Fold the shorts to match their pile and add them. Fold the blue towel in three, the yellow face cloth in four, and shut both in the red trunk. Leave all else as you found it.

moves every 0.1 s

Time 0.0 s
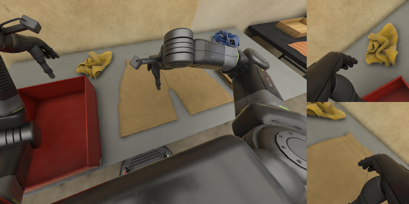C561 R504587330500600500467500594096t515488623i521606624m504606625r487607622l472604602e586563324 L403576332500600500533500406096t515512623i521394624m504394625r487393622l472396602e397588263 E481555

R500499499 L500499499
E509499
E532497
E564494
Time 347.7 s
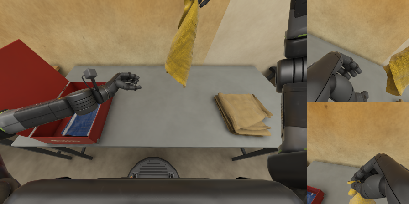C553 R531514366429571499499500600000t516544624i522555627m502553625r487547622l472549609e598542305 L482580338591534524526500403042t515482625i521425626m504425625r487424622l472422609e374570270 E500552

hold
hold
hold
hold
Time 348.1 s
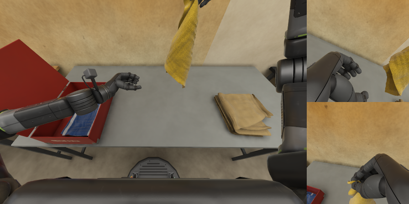C553 R531514366429571499499500600000t516544624i522555627m502553625r487547622l472549609e598542305 L482580338591534524526500403042t515482625i521425626m504425625r487424622l472422609e374570270 E500552

hold
hold
hold
hold
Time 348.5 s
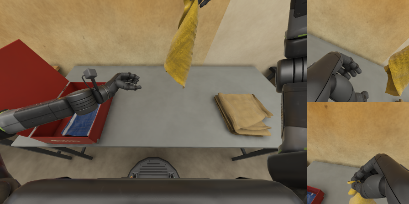C553 R531514366429571499499500600000t516544624i522555627m502553625r487547622l472549609e598542305 L482580338591534524526500403042t515482625i521425626m504425625r487424622l472422609e374570270 E500552

hold
hold
hold
hold
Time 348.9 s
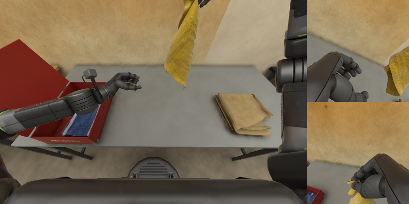C553 R531514366429571499499500600000t516544624i522555627m502553625r487547622l472549609e598542305 L482580338591534524526500403042t515482625i521425626m504425625r487424622l472422609e374570270 E500552

hold
hold
hold
hold
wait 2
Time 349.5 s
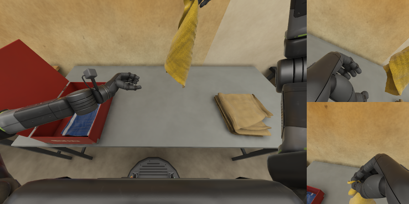C553 R531514366429571499499500600000t516544624i522555627m502553625r487547622l472549609e598542305 L482580338591534524526500403042t515482625i521425626m504425625r487424622l472422609e374570270 E500552

hold
hold
hold
hold
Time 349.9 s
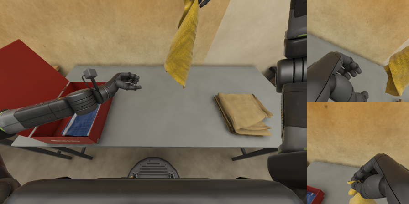C553 R531514366429571499499500600000t516544624i522555627m502553625r487547622l472549609e598542305 L482580338591534524526500403042t515482625i521425626m504425625r487424622l472422609e374570270 E500552

hold
hold
hold
hold
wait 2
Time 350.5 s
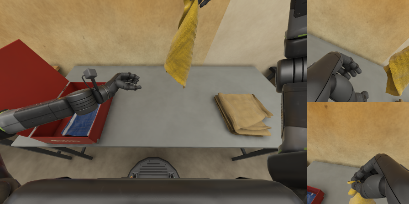C553 R531514366429571499499500600000t516544624i522555627m502553625r487547622l472549609e598542305 L482580338591534524526500403042t515482625i521425626m504425625r487424622l472422609e374570270 E500552

hold
hold
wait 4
L501499500t500498500i500502500l500502500
L503501505501501497500t500494500i500506500m500506500r500506500l500506500
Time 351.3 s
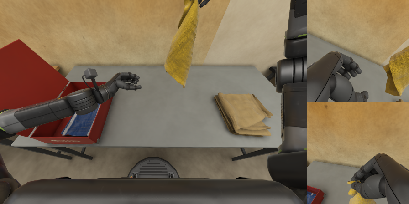C553 R531514366429571499499500600000t516544624i522555627m502553625r487547622l472549609e598543306 L482580338591534524526500403040t515481625i521426626m504425625r487424622l472423609e374570270 E500552

L506502512501503494500i500506500m500510500r500510500
L510504518501505491500t500495500i500507500m500505500r500505500l501506500
L513504522502506489500t500496500i500505500m500505500r500505500l501506500
L516504522502506487500t500496500
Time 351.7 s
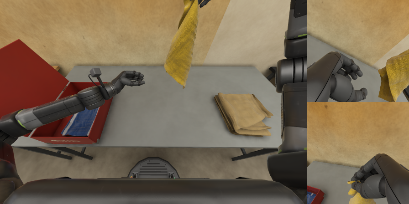C553 R531514366429571499499500600000t516544624i522555627m502553625r487547622l472549609e598542305 L486582346596521518518499402026t515474625i521434626m504433625r487433622l473431609e377576273 E500552

L518503520502506487500t500497499i500503499m500501500
L520503517502506488500t501489497i500506498m500503499
L521502516502506488500t500499500i500500499m500501500
L523501515502505488500i500498501
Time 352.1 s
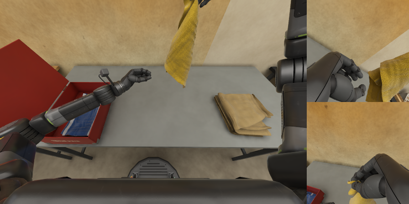C553 R531514365429571499499500600000t516544624i522555627m502553625r487547622l472549609e598542305 L495582354600502509509500400017t516468623i521438624m504436625r487435622l473433609e386587278 E500552

L524501513501505488500i500497501
L525501511500505489500
L523501509500504490500
L520500506501503492500
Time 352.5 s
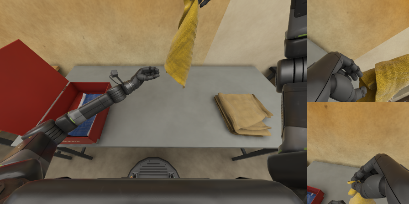C553 R531514365429571499499500600000t516544624i522555627m502553625r487547622l472549609e598542305 L505583359599487502502499400021t515471624i521436625m504435625r487435622l473433609e398598283 E500552

L516500504501502494500
L509499501500501496500
hold
L499499499500500500500
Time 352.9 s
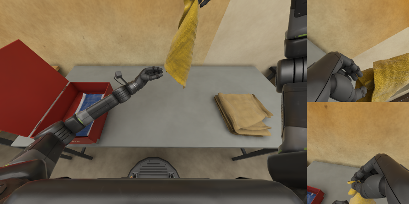C553 R531514365429571499499500600000t516544624i522555627m502553625r487547622l472549609e598542305 L508583359598482501501500400021t515471624i521436625m504435625r487435622l473433609e404602283 E500552

hold
hold
hold
hold
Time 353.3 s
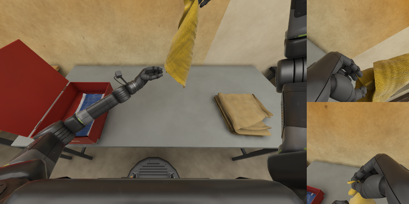C553 R531514365429571499499500600000t516544624i522555627m502553625r487547622l472549609e598542305 L508583359598483501501500400021t515471624i521436625m504435625r487435622l473433609e404602284 E500552

L500498498
hold
hold
L500499499
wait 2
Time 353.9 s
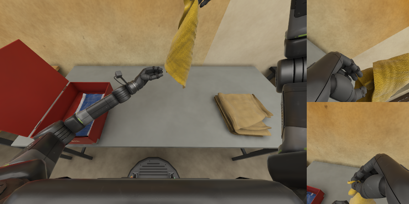C553 R531514365429571499499500600000t516544624i522555627m502553625r487547622l472549609e598542305 L508582359598483501501500400021t515471624i521436625m504435625r487435622l473433609e404602284 E500552

hold
hold
hold
hold
L503499499t500497500i500502500m500502500r500503500l500502500
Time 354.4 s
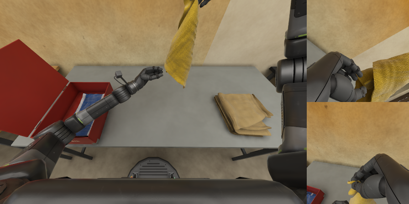C553 R531514365429571499499500600000t516544624i522555627m502553625r487547622l472549609e598542305 L508582359598483501501500400021t515471624i521436625m504435625r487435622l473433609e404602284 E500552

L507498499t500494499
L510498499t500498500r500502500
L512497500t500494498i500503499m500502499l500501500
L512497500t501488497i500507498m500504499
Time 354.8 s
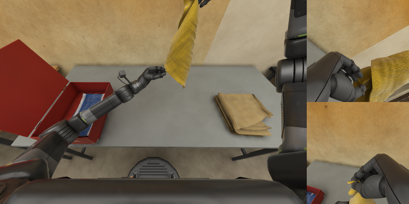C553 R531514365429571499499500600000t516544624i522555627m502553625r487547622l472549609e598542305 L513582360598483501500500400012t515465623i521439625m504438625r487437622l473435609e407603285 E500552

L512496499t500502500i500500501m499500500
L511495499t499506502i500498501m500499501
L511493498t499508502
L509494498
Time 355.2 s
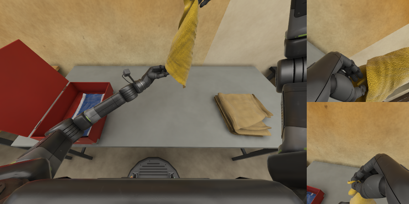C553 R531514365429571499499500600000t516544624i522555627m502553625r487547622l472549609e598542305 L518580360598483501501500400015t515468624i521439625m504438625r487437622l473435609e410603287 E500552

L506495499
hold
hold
hold
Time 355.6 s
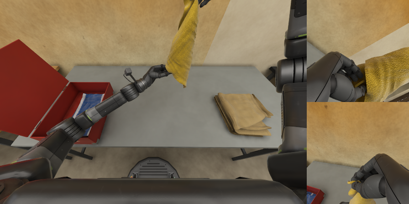C553 R531514365429571499499500600000t516544624i522555627m502553625r487547622l472549609e598542305 L519579360598483501501500400015t515469624i521438625m504438626r487437622l473435609e412603288 E500552

hold
hold
hold
hold
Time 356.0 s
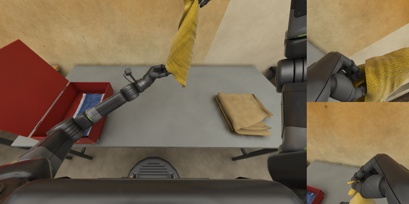C553 R531514365429571499499500600000t516544624i522555627m502553625r487547622l472549609e598542305 L519579360598483501501500400015t515469624i521438625m504438626r487437622l473435609e412603288 E500552

hold
hold
hold
hold
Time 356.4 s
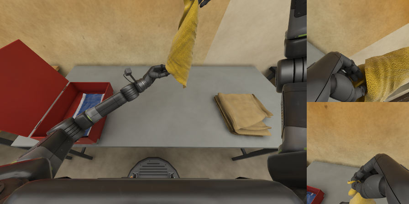C553 R531514365429571499499500600000t516544624i522555627m502553625r487547622l472549609e598542305 L519579360598483501501500400015t515469624i521438625m504438626r487437622l473435609e412603288 E500552

hold
Lt500497500i500503500m500504500r500503500l500503500
Lt500495500i500505500m500505500r500505500l500504500
Li500505500m500506500r500505500l500504500
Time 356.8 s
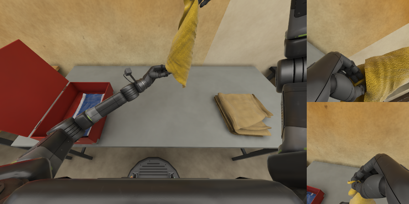C553 R531514365429571499499500600000t516544624i522555627m502553625r487547622l472549609e598542305 L519579360598483501501500400010t515466624i521441626m504441626r487440622l473438609e412603288 E500552

Lt500496500i500505500m500506500r500505500l500504500
Lt500496500i500505500m500506500r500505500l500504500
Lt500496500i500506500m500506500r500505500l500504500
Lt500496500i500506499m500506499r500505500l500505500
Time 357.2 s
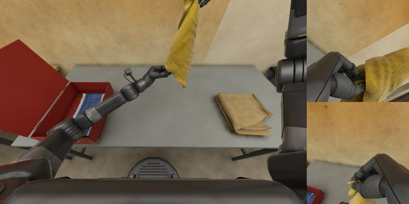C553 R531514365429571499499500600000t516544624i522555627m502553625r487547622l472549609e598542305 L519579360598483501501500400000t515463625i521447626m504448626r487447622l472443609e412603288 E500552

Lt500495499i500507498m500506499r500505500l500505500
Lt500493499r500506500l500505500
Lt501488496i499507498m500504498l500505500
Lt503472488i498515494m501508495
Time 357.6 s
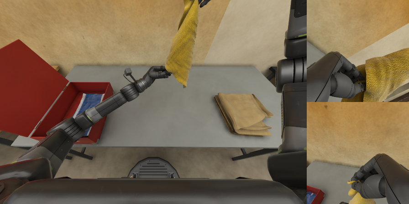C553 R531514365429571499499500600000t516544624i522555627m502553625r487547622l472549609e598542305 L519579360598483501501500400000t514462625i521449626m504450626r487453622l472450609e412603288 E500552

Lt506459477i497523488m501512492
Lt506458475i497524487m501513492
Lt506459476i497524488
hold
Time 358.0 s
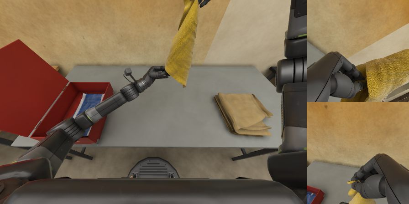C553 R531514365429571499499500600000t516544624i522555627m502553625r487547622l472549609e598542305 L519579360598483501501500400000t515459624i521450626m504451626r487453622l472451609e412603288 E500552

hold
hold
Lt506459476m501513493
hold
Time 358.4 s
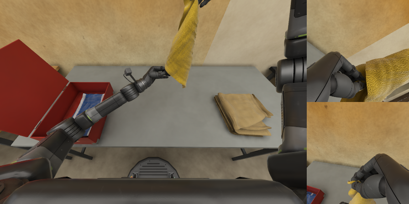C553 R531514365429571499499500600000t516544624i522555627m502553625r487547622l472549609e598542305 L519579360598483501501500400000t515459624i521450626m504451626r487453622l472451609e412603288 E500552

hold
hold
hold
hold
hold
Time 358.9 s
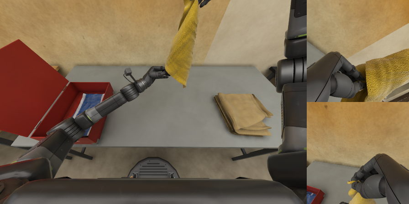C553 R531514365429571499499500600000t516544624i522555627m502553625r487547622l472549609e598542305 L519579360598483501501500400000t515459624i521450626m504451626r487453622l472451609e412603288 E500552

hold
hold
hold
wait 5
Le503504498
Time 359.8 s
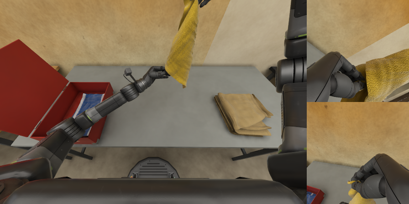C553 R531514365429571499499500600000t516544624i522555627m502553625r487547622l472549609e598542305 L519579360598483501501500400000t515459624i521450626m504451626r487453622l472451609e412603288 E500552

hold
Le505506496
hold
Le505507496
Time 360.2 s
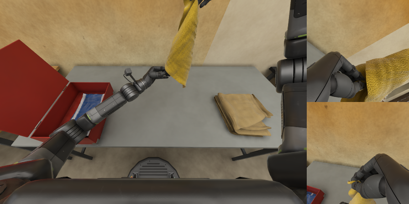C553 R531514365429571499499500600000t516544624i522555627m502553625r487547622l472549609e598543305 L519579360598483501501500400000t515459624i521450626m504451626r487453622l472451609e413606287 E500552

hold
Le507508495
L498498501
hold
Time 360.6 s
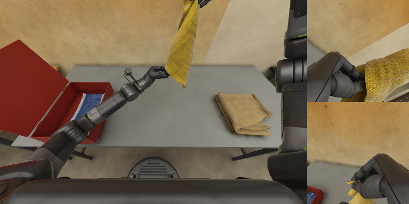C553 R531514366429571499499500600000t516544624i522555627m502553625r487547622l472549609e598543305 L519579360598483501500500400000t515459624i521450626m504451626r487453622l472451609e414606287 E500552

hold
L499499498
hold
hold
